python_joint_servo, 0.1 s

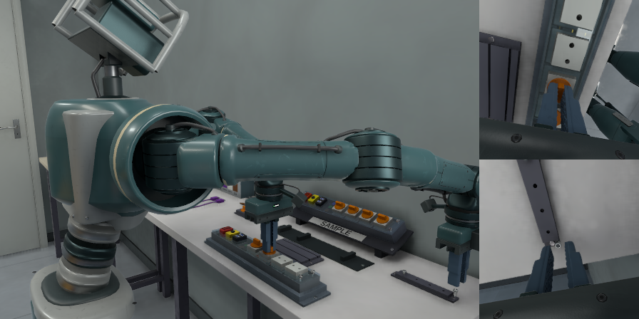R joints 92 45 -113 48 -74 75 -89, 576 -448 897, 0 0 -100, 100 0 0, 17. L joints 93 -8 -102 90 -87 78 8, 336 -126 918, 1 0 -100, -100 0 -1, 7. Torso joints 400. Base. Camera -203 -780 1288, 56 81 -18, 82 -57 -1
right.servo_j([1.609, 0.782, -1.973, 0.841, -1.292, 1.309, -1.554])
right.gripper.move(0.017)
left.servo_j([1.629, -0.142, -1.777, 1.576, -1.520, 1.362, 0.139])
left.gripper.move(0.007)
torso.move(0.400)
base.move(0.000, 0.000, 0.000)

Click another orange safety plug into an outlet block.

right.servo_j([1.575, 0.778, -1.970, 0.834, -1.293, 1.278, -1.557])
left.servo_j([1.628, -0.141, -1.779, 1.577, -1.521, 1.360, 0.140])
left.gripper.move(0.000)
